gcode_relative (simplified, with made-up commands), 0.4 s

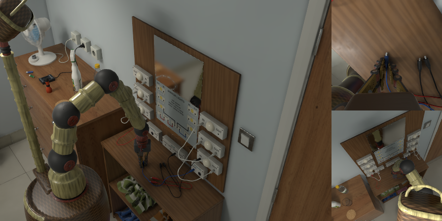R 497 54 20, 3 5 -100, 78 -63 -1, 11. Base. Camera -299 -1181 1513, 49 63 -60, 79 -62 0

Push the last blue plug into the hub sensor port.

G91 G1 X-11.5 Y-26.2 Z63.9 A1.0 B0.3 C-3.0 S0.3
